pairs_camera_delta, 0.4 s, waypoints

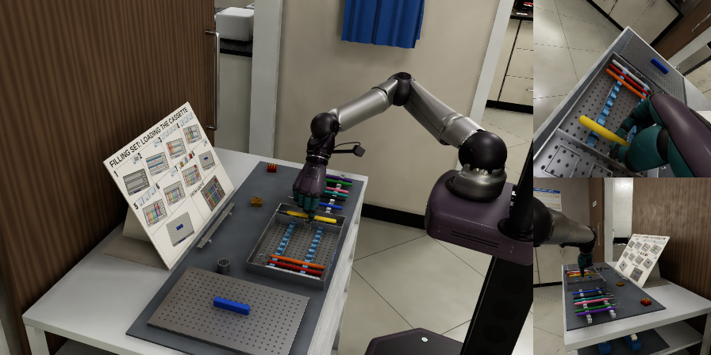R 122 99 1327, -5 88 47, -32 43 -84, 0, tips 15 37 124, 16 58 125, 7 44 65, -9 40 58, -21 40 52. Base. Camera 1646, 5 -87 -48

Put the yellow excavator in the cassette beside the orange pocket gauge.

position x=-32 y=+52 z=-97 rotation rx=+0.6 ry=+0.6 rz=+0.3 grip=+1 thumb thumb_x=+1 thumb_y=+9 thumb_z=-4 index index_x=+2 index_y=-9 index_z=-3 middle middle_x=+0 middle_y=+1 middle_z=-2 ring ring_x=+0 ring_y=+0 ring_z=+0 little little_x=+0 little_y=+0 little_z=+0 | base forward=+0 left=+0 turn_left=+0.0
